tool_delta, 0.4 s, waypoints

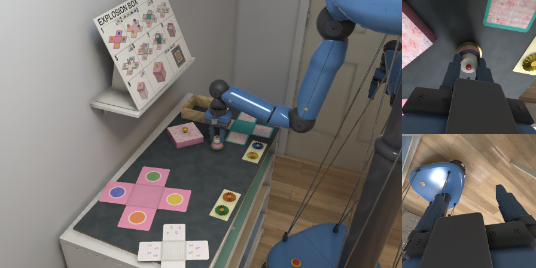R 837 915 1627, 0 100 0, 89 0 45, 94. L 75 950 1316, 0 100 0, 93 0 -38, 31. Base. Camera 1881, 1 58 82, 100 -1 0

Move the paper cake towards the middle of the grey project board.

R500500500 L500500511500500499514 B500500500
